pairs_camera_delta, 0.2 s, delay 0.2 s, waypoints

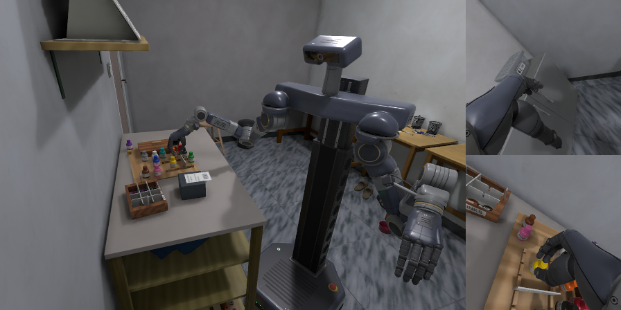R -292 -15 1319, -10 91 39, -98 -1 -22, 16, tips 15 32 125, 24 62 126, 6 62 125, -10 40 66, -21 40 59. L 428 270 636, -15 95 28, 57 -15 81, 96, tips 15 12 123, 21 -106 124, 4 -106 125, -13 -107 122, -28 -104 102. Base. Camera 680, 3 -90 -44

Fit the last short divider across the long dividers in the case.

R: position x=+16 y=-4 z=+59 rotation rx=+0.6 ry=-12.5 rz=-6.0 grip=-1 thumb thumb_x=+0 thumb_y=+0 thumb_z=+0 index index_x=+0 index_y=+0 index_z=+0 middle middle_x=+0 middle_y=+0 middle_z=+0 ring ring_x=+0 ring_y=+0 ring_z=-1 little little_x=-1 little_y=+0 little_z=+0 | L: position x=+0 y=+1 z=-1 | base forward=+0 left=-1 turn_left=+0.0
